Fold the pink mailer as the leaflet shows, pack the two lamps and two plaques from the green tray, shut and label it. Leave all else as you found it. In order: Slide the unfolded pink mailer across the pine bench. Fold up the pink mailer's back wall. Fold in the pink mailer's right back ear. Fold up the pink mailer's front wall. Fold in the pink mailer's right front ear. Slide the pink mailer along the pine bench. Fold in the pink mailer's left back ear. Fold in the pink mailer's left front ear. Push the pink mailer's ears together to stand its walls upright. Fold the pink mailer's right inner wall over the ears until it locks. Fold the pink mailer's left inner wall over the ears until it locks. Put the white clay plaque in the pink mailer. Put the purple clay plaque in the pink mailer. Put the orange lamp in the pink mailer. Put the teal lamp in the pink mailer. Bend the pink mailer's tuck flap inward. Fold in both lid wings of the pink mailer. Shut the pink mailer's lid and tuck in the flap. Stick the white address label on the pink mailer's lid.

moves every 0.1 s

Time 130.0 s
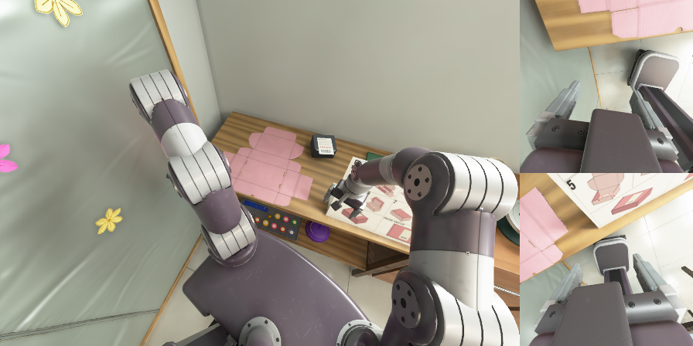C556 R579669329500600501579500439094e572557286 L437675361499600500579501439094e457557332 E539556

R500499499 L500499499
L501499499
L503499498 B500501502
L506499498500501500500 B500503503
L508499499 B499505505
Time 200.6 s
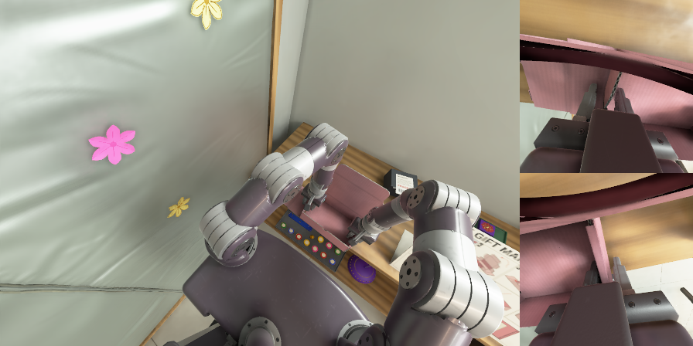C556 R605713313500600500575500434015e595589294 L562715352500600500576500434036e545592336 E539556

hold
hold
R499500499500500500484
hold
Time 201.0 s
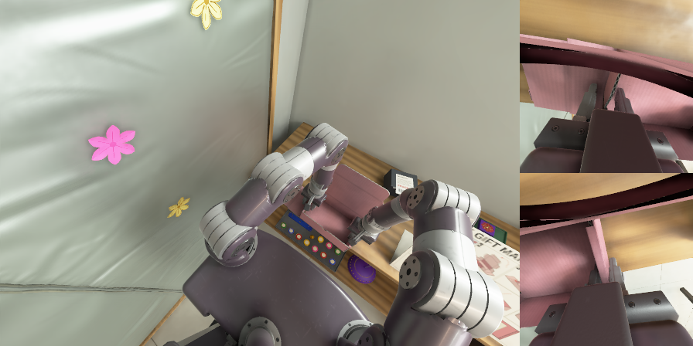C556 R605713313500600500575500434013e595589294 L562715352500600500576500434036e545591336 E539556

L499497500
R500501499 L499482500
R500502499 L499467499
L499460498
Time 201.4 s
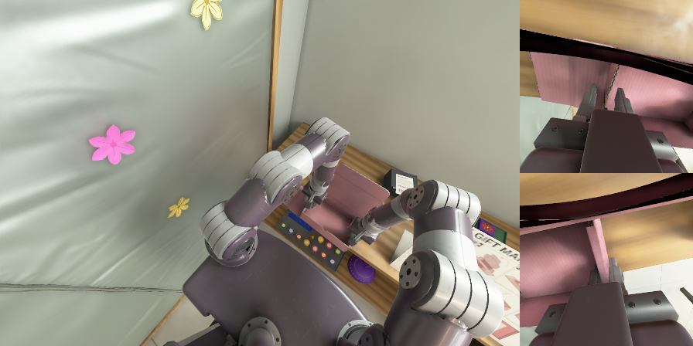C556 R605713313500600500575500434013e595589294 L562708352500600501576500434036e544585335 E539556

L498461498499500500494
L490472494497498495500
L480484489496496490500
L473491489496495489483
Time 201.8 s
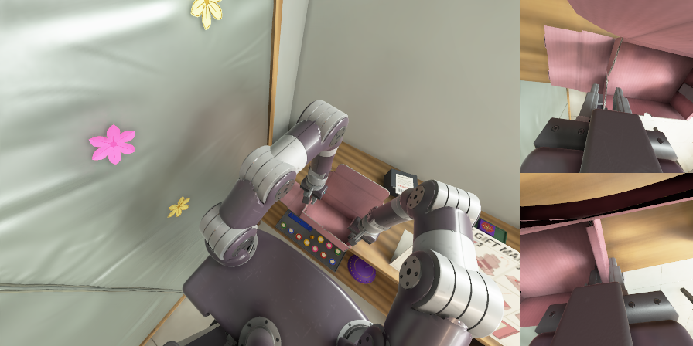C556 R605713313500600501575500434013e595589294 L558696349508600498577492437030e536572334 E539556

R501502497500499500500 L466497495496497488500
R502502495500498500500 L461504499496499486488
R504502493499497500500 L456509501495500485500
R506502492500497500500 L455512503495500485500
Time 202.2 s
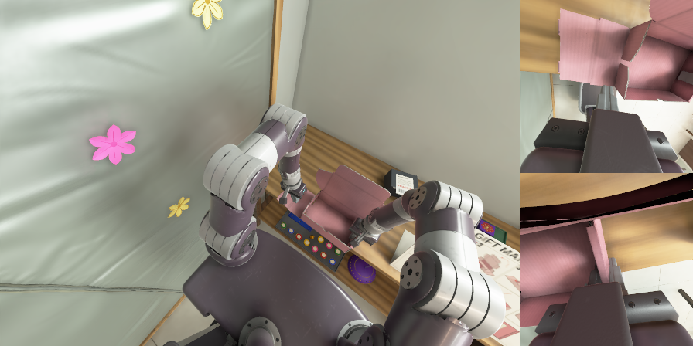C556 R606713312500600500577500436013e596589293 L542696349528596493576473440000e514575333 E539556

R506502492500497500500 L457517505495500484500e450525517
R505502493499497500500 L459520508495500484500
R504502495 L460521510495500484500
R502502497 L462521510495501484500
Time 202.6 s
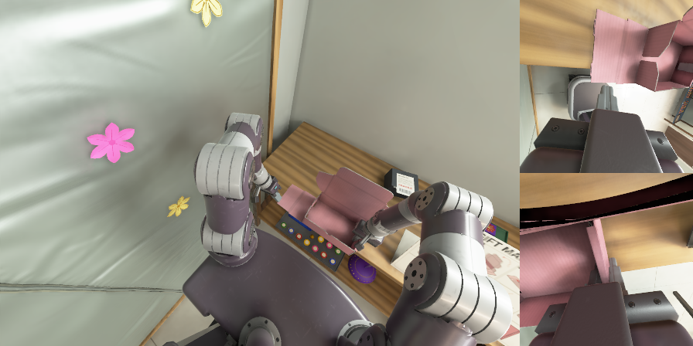C556 R608711310500600500580500439013e598588292 L523703352551585486566451443000e492587341 E539556

L474515506497500489500
L489506501499500496500
hold
hold
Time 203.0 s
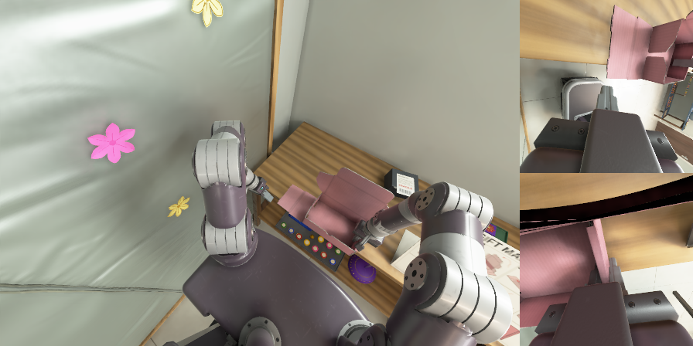C556 R609711310500600500579500439013e599588292 L516707354560578484560442444000e483595344 E539556

hold
hold
L505517506501500500500
L511534511502500500500
